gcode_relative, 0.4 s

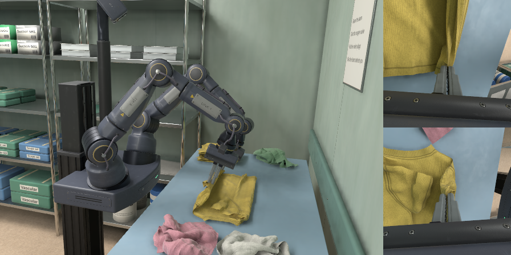R 459 -112 952, -31 -9 -95, -95 -8 31, 2. L 443 207 886, -42 0 -91, -91 0 42, 2. Base. Camera 664 -1173 1409, -25 94 -24, 96 27 3

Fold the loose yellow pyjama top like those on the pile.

T1 G91 G1 X37.7 Y0.5 Z-16.3 A1.2 B5.2 C8.4 S4.9
T2 G91 G1 X12.6 Y-0.2 Z-3.7 A-0.2 B5.6 C0.0 S1.2
